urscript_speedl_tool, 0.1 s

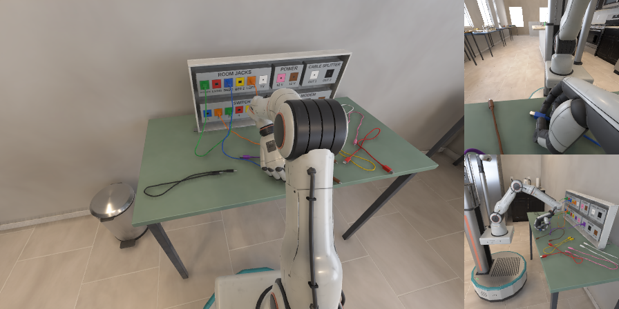R 242 583 476, 55 83 -10, -18 -1 -98, 0, tips 24 52 153, 26 81 156, 9 62 99, -14 57 89, -30 56 80. Base. Camera 583, 0 70 72, 100 0 0

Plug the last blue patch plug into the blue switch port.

speedl(in_tool([0.003, -0.001, -0.011, 0.00, 0.00, 0.00]), a=5)
rq_move(254)
set_thumb([0.000, 0.000, 0.000])
set_index([0.000, 0.000, 0.000])
set_middle([0.000, 0.000, -0.014])
set_ring([0.001, 0.005, -0.012])
set_little([-0.004, 0.004, -0.014])
set_base([0.000, 0.000, 0.00])
